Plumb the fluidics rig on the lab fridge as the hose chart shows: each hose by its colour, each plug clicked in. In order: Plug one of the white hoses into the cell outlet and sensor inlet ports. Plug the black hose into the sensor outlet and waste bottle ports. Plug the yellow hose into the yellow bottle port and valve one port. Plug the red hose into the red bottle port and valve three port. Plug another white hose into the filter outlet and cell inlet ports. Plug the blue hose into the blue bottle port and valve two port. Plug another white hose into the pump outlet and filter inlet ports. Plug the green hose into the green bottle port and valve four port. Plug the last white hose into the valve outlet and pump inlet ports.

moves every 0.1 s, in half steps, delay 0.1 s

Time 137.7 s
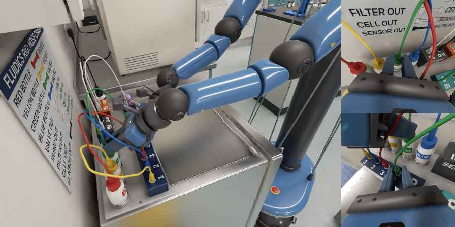C538 R467613362460558429413500549023e550559453 L448600349418558500503505600023e571555373

R519462529514494500500 L544464500492508488500
R520462533517492501500 L557462502489510485500
R521470535524490499500 L572466501485512481500
R521480535530488500500 L586472502482516475500
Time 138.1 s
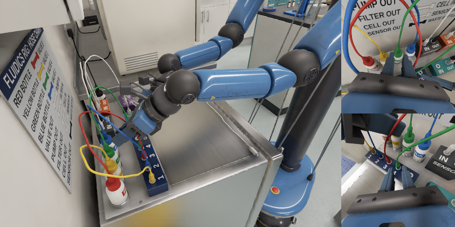C538 R471606369463566434411494545023e554565458 L458592349424565500510512599023e577562374

R520486536531486498500 L592480502481518474500
R521492540531486498500 L592490502481518474500
R526494552531486498500 L589500505481518474500
R533498565534486498500 L589506507481518474500
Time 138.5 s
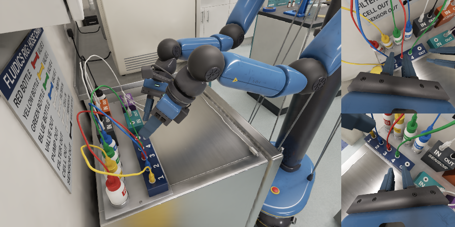C538 R477603380470581450406485532023e556566459 L481588349439580498528524593023e587570376

R538500579533486500500 L586512510481518474500
R542500589531486498500 L583518513480518472500
R545502595531486498500 L580522516480516472500
R545502595531486498500 L580524516481516474500
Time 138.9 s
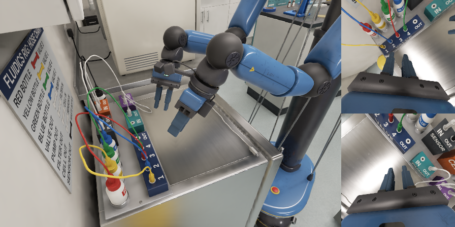C538 R484602396474590466404480520023e559571463 L497591351453588493543530585023e592574378

R545502595531488498500 L582526514484518474500
R545502595531488498500 L580526513483518473500
R545504595533486497500 L579524514481518474500
R543508594534486498500 L579526514481518474500
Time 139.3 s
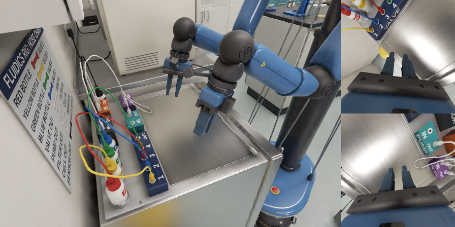C538 R494603417477596485403477505023e566576470 L515596354470594485559531574023e599578383

R544512591534486498500 L576528514480518472500
R541514588533486500500 L572528512480516472500
R538520582531486501500 L569530512481518474500
R537524578530484502500 L566532512481518474500
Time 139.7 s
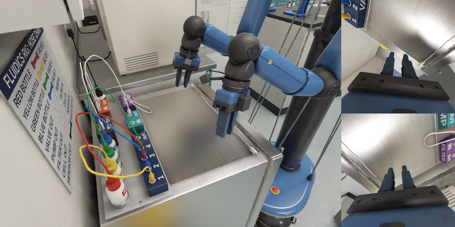C538 R504606439477597509403478488023e576582478 L534603357488595472576527559023e611583389

R536526576531484504500 L563532509480518475500
R534526575532486503500 L562532511480518475500
R534526575534486498500 L562532511480516472500
R533526570534488496500 L559530511481516474500
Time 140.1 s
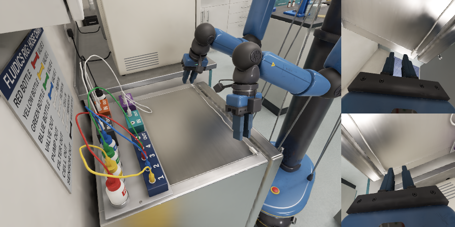C538 R512612456473592529406482472023e587586485 L548610360502591458588519544023e621586393

R529526560531490495500 L549530509482516478500
R522526547528492495500 L541530506484514480500
R512524527523494498500 L524526502488510481500
R504522510517494498500 L508522500491508487500
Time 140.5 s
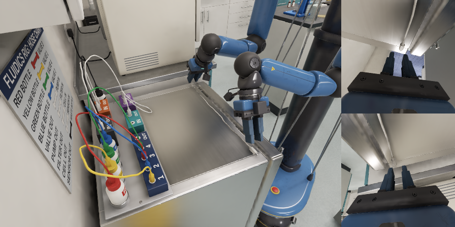C538 R517617467474585545407491463023e592587489 L557616361510585448594510533023e628587394

R500514500510496499500 L500516500495504491500
R499506499
L499500501500500500500
hold
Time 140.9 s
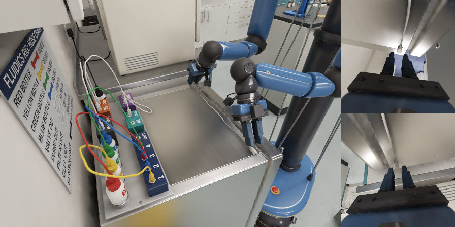C538 R517619467473582550408493461023e593587489 L557619361513582445595506531023e628587394

hold
hold
hold
hold
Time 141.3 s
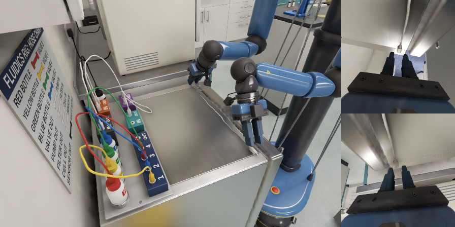C538 R517619467473583549408493461023e593587489 L557619361512582445595506531023e628587394

R503498500
R504496502
hold
hold
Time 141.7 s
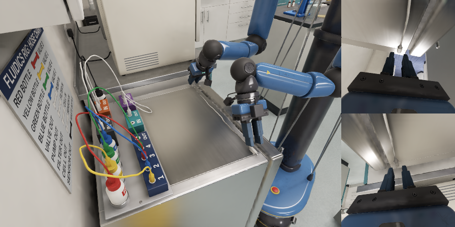C538 R518619467473583549408493461023e593587489 L557619361512582445595506531023e628587394

hold
R501508501504504496500 L501510501502498496500
R501518501506508492500 L503518500500494492500
R501522501504506493500 L501522499500494492500
R501522501503504494500 L500522500502496493500
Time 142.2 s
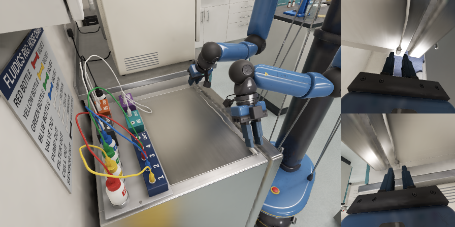C538 R518621467477582552407497463023e591587488 L557621361516582445594503533023e626587394

R501518501 L501520501
R500514500 L501516501
R501508501
R500502500 L500502500
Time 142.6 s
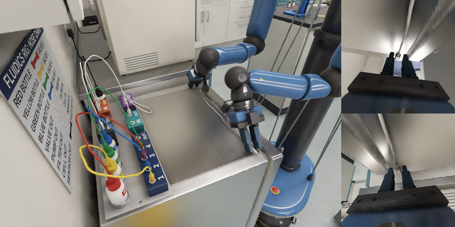C538 R518625468480582554406500465023e590587487 L557626361520582446594500534023e625587394

hold
R500502500500500500477 L500502500500500500477
hold
hold
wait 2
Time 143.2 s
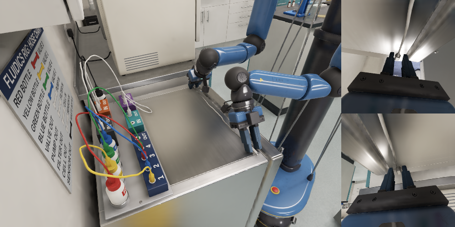C538 R518625468480582554406500465023e590587487 L557626361520582446594500534023e625587394

hold
hold
hold
R500486497490506501500 L499486501507496507500
R499470493477510502500 L493470504515490516500
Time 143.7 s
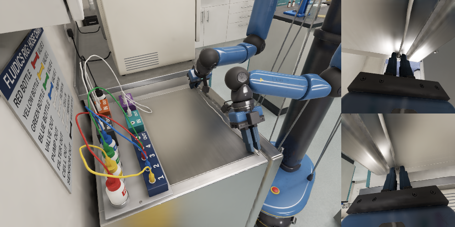C538 R518625468480582554406500465013e590587487 L557626362520582446594500534013e625587394

R488464484472512505500 L480464505519486523500
R476464471469514505500 L463464504520486525500
R459466456466516504500 L442468502522486523500
R445472447467516503500 L425470502523484525500
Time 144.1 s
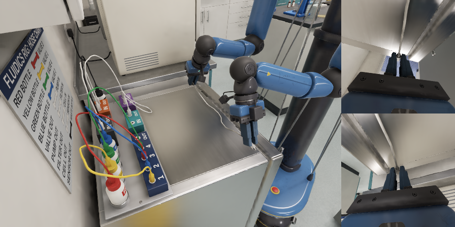C538 R514617463482592535403490477013e586586486 L551618363509592461589510545013e620586393

R437476441467516503500 L416474501523484525500
R436478440465516503500 L412476500523484525500
R437476438465516503500 L412476500525484526500
R437474438464516506500 L414476501525484526500
